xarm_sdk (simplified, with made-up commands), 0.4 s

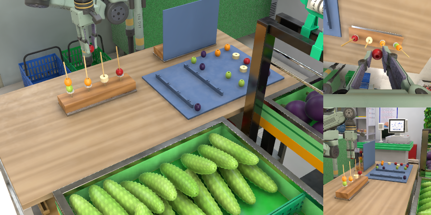R 627 -154 237, 0 0 -100, 44 -90 0, 27. Base. Camera 1928 -240 934, -76 21 -61, 27 96 -1
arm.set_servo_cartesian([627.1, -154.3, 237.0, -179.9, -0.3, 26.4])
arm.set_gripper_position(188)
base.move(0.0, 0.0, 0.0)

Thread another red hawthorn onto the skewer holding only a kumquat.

arm.set_servo_cartesian([618.2, -185.6, 238.3, -180.0, 0.1, 26.5])
arm.set_gripper_position(162)
base.move(-0.1, 0.0, 0.0)
